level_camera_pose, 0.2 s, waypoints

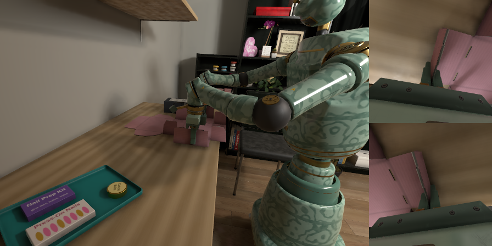R 133 324 1081, 0 100 -4, 21 4 98, 2. L 53 324 701, 1 100 4, 20 -4 98, 2. Base. Camera 1109, 2 34 94, 100 -5 0
R533581520500600496521504598002 L513581425501600504520496598002 B500500500

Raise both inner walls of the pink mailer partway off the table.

R531569513499600492521508598000 L516568433502600506521493598000
